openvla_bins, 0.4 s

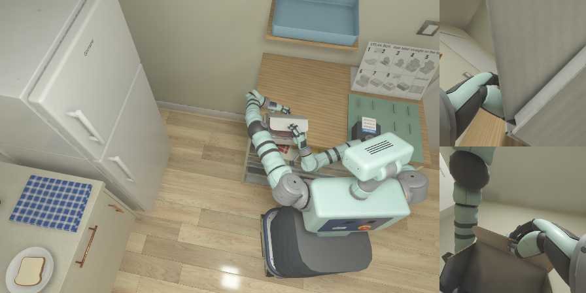R 341 -86 1380, -53 -71 47, 1 -56 -83, 0, tips 12 43 101, 19 52 103, 3 54 106. L 335 -172 1557, 43 45 78, -89 9 44, 79, tips 13 7 104, 18 -85 105, 3 -86 105. Base. Camera 2250, -1 -44 -90

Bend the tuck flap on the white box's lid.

127 129 127 128 128 128 0 125 113 139 128 137 133 128 137 132 128 128 128 128 128 128 253 128 128 128 128 128 128 128 128 128 128 128 128
